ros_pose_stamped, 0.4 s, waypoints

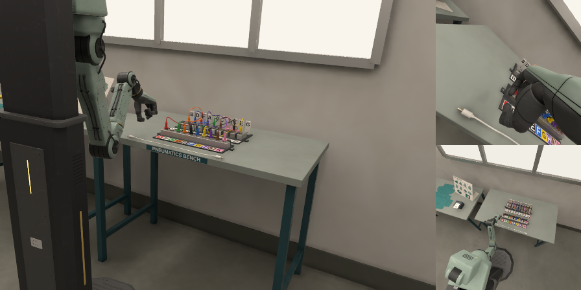R 587 66 952, 8 -10 -99, 99 -9 9, 11, tips 22 34 129, 23 78 130, 8 52 89, -13 48 80. Base. Camera -900 -839 1400, 90 31 -31, 35 -94 7
pose: {position: {x: 0.5870, y: 0.0659, z: 0.9525}, orientation: {x: 0.737, y: 0.672, z: -0.004, w: 0.064}}
gripper: {position: 0.0114}
thumb: {thumb_x: 0.0221, thumb_y: 0.0344, thumb_z: 0.1287}
index: {index_x: 0.0233, index_y: 0.0777, index_z: 0.1304}
middle: {middle_x: 0.0082, middle_y: 0.0521, middle_z: 0.0892}
ring: {ring_x: -0.0134, ring_y: 0.0481, ring_z: 0.0797}
base: {forward: 0.0000, left: 0.0000, turn_left: 0.000}

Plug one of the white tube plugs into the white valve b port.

pose: {position: {x: 0.5484, y: 0.0790, z: 0.9037}, orientation: {x: 0.737, y: 0.669, z: 0.075, w: -0.058}}
thumb: {thumb_x: 0.0222, thumb_y: 0.0345, thumb_z: 0.1280}
index: {index_x: 0.0228, index_y: 0.0774, index_z: 0.1304}
middle: {middle_x: 0.0074, middle_y: 0.0523, middle_z: 0.0892}
ring: {ring_x: -0.0136, ring_y: 0.0483, ring_z: 0.0793}
base: {forward: 0.0002, left: 0.0000, turn_left: 0.000}
